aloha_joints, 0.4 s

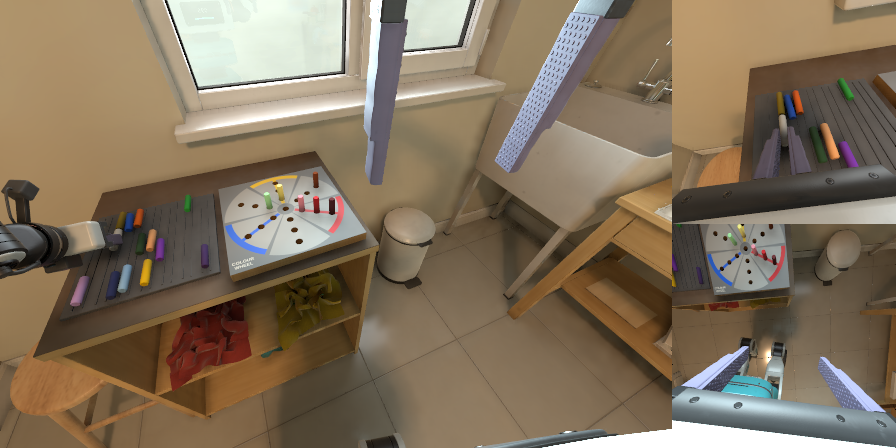R joints 148 35 -108 102 -42 98 -117, 343 -147 324, 0 0 -100, 0 -100 0, 128. L joints 88 74 -104 107 -138 49 -113, 583 434 31, 69 16 -71, 22 -98 0, 14. Torso joints 259. Base. Camera 150 -12 450, 70 -10 -71, -15 -99 0
[1.537, 1.297, -1.819, 1.860, -2.405, 0.848, -1.967, 0.11, 2.581, 0.610, -1.889, 1.780, -0.726, 1.715, -2.045, 1.00, 0.259, 0.000, 0.000, 0.000]

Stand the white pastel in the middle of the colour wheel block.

[1.640, 1.210, -1.751, 1.856, -2.173, 1.031, -1.857, 0.07, 2.578, 0.614, -1.891, 1.789, -0.729, 1.708, -2.043, 1.00, 0.262, 0.000, 0.000, 0.000]
